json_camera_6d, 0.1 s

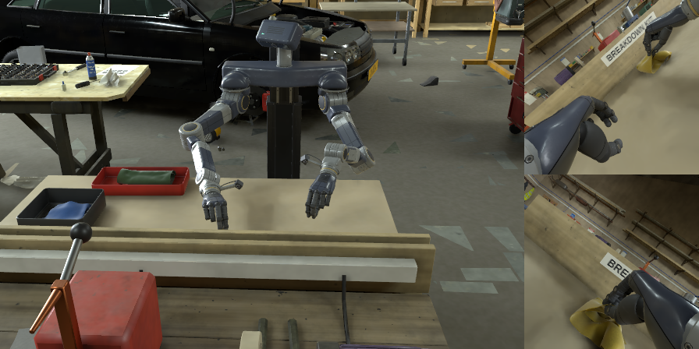R -123 176 1627, 16 95 -28, 16 -31 -94, 0, tips 13 40 125, 23 49 125, 4 51 126, -10 43 56, -22 42 51. L 173 131 1730, -14 98 12, 39 -6 92, 30, tips 15 -24 124, 24 -69 125, 6 -69 125, -10 -40 66, -22 -39 60. Base. Camera 1744, -1 -90 -43
{"right": {"position": [-0.123, 0.176, 1.627], "rotation": [0.974, -0.105, 0.201, 0.160, -0.309, -0.937], "gripper": 0.000, "thumb": [0.013, 0.040, 0.125], "index": [0.023, 0.049, 0.125], "middle": [0.004, 0.051, 0.126], "ring": [-0.010, 0.043, 0.056], "little": [-0.022, 0.042, 0.051]}, "left": {"position": [0.173, 0.131, 1.730], "rotation": [-0.911, -0.171, 0.376, 0.390, -0.056, 0.919], "gripper": 0.030, "thumb": [0.015, -0.024, 0.124], "index": [0.024, -0.069, 0.125], "middle": [0.006, -0.069, 0.125], "ring": [-0.010, -0.040, 0.066], "little": [-0.022, -0.039, 0.060]}, "base": [0.000, 0.000, 0.000]}

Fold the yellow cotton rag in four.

{"right": {"position": [-0.123, 0.169, 1.630], "rotation": [0.974, -0.105, 0.200, 0.163, -0.283, -0.945], "gripper": 0.000, "thumb": [0.018, 0.068, 0.113], "index": [0.020, 0.035, 0.120], "middle": [0.005, 0.038, 0.118], "ring": [-0.011, 0.043, 0.056], "little": [-0.022, 0.042, 0.051]}, "left": {"position": [0.173, 0.131, 1.730], "rotation": [-0.911, -0.170, 0.377, 0.391, -0.056, 0.919], "gripper": 0.030, "thumb": [0.015, -0.024, 0.124], "index": [0.024, -0.069, 0.125], "middle": [0.006, -0.069, 0.125], "ring": [-0.010, -0.040, 0.066], "little": [-0.021, -0.039, 0.060]}, "base": [0.000, 0.000, 0.000]}
